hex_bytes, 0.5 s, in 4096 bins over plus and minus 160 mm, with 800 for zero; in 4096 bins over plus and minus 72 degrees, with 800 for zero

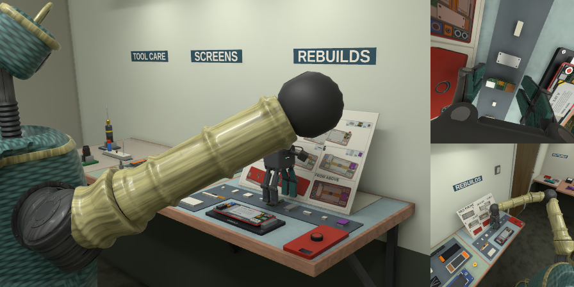R 170 456 1273, 0 100 0, -73 0 -68, 72. Camera 494, -1 23 97, 100 4 0

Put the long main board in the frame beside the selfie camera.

80B8018368018007F95AF
